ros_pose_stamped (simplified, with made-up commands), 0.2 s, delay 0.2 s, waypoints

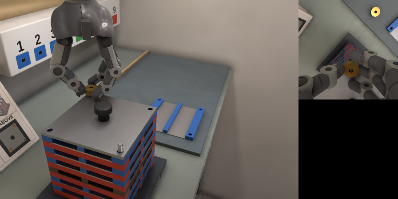R 649 194 199, -1 0 -100, -60 -80 0, 22, tips 0 -19 174, 30 11 174, 0 27 178, -30 11 174. Base. Camera 270 530 462, 47 -72 -51, -82 -57 4
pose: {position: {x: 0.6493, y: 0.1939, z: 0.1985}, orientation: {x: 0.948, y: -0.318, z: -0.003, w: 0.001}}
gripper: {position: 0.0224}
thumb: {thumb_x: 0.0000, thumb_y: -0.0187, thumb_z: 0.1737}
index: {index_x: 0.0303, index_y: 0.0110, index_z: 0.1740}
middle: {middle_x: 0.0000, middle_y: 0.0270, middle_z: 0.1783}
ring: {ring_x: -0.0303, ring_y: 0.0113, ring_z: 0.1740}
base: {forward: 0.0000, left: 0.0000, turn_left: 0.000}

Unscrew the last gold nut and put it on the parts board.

pose: {position: {x: 0.6461, y: 0.1933, z: 0.1985}, orientation: {x: 1.000, y: -0.027, z: -0.001, w: 0.000}}
gripper: {position: 0.0081}
thumb: {thumb_x: 0.0000, thumb_y: 0.0009, thumb_z: 0.1659}
index: {index_x: 0.0303, index_y: 0.0073, index_z: 0.1733}
middle: {middle_x: 0.0000, middle_y: 0.0052, middle_z: 0.1716}
ring: {ring_x: -0.0303, ring_y: 0.0076, ring_z: 0.1733}
base: {forward: -0.0003, left: 0.0000, turn_left: -0.001}
